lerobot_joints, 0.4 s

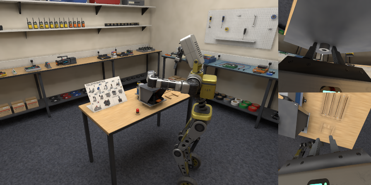R joints 154 92 -111 120 -76 114 32, 305 -400 368, 26 0 -97, 0 -100 0, 30. L joints 95 15 -95 87 -76 47 -13, 466 -122 235, 9 -64 -77, 99 14 0, 49. Torso joints 433. Base. Camera -51 1502 874, 36 -85 -39, -92 -38 -1
{"right_j1.pos": 154.3, "right_j2.pos": 92.1, "right_j3.pos": -111.5, "right_j4.pos": 120.5, "right_j5.pos": -76.4, "right_j6.pos": 114.5, "right_j7.pos": 31.8, "right_grip.pos": 27, "left_j1.pos": 95.2, "left_j2.pos": 14.5, "left_j3.pos": -95.2, "left_j4.pos": 87.3, "left_j5.pos": -76.2, "left_j6.pos": 47.2, "left_j7.pos": -13.4, "left_grip.pos": 45, "t1.pos": 432.9, "forward.pos": 0.0, "left.pos": 0.0, "turn_left.pos": 0.0}

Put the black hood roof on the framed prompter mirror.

{"right_j1.pos": 154.3, "right_j2.pos": 92.1, "right_j3.pos": -111.5, "right_j4.pos": 120.5, "right_j5.pos": -76.4, "right_j6.pos": 114.5, "right_j7.pos": 31.8, "right_grip.pos": 27, "left_j1.pos": 98.8, "left_j2.pos": 14.3, "left_j3.pos": -92.2, "left_j4.pos": 86.3, "left_j5.pos": -73.1, "left_j6.pos": 51.4, "left_j7.pos": -13.2, "left_grip.pos": 45, "t1.pos": 433.0, "forward.pos": 0.0, "left.pos": -0.1, "turn_left.pos": 0.0}
